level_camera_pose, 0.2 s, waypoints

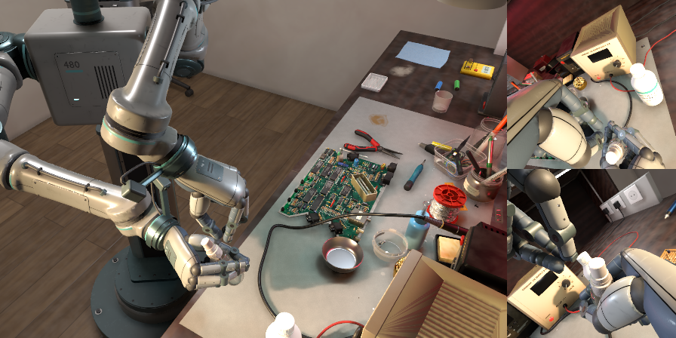R -20 582 441, 97 22 4, 4 0 -100, 0, tips 16 41 121, 23 53 121, 8 49 121, -8 29 63, -17 31 56. L -47 507 445, 0 100 -1, -100 0 3, 0, tips 17 -40 120, 23 -55 121, 6 -52 122, -8 -29 66, -17 -31 58. Camera 694, 0 65 76, 100 0 0
R495646360597522504504500400000t500500500i500500500m500500500r500500500l500500500 L488627361500600499400500503000t500500500i500500500m500500500r500500500l500500500

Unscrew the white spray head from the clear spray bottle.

Rt499517493i499494498m497489494 L487627361505600500401505513037t499520501i501481503m500481500r499498511l499499512
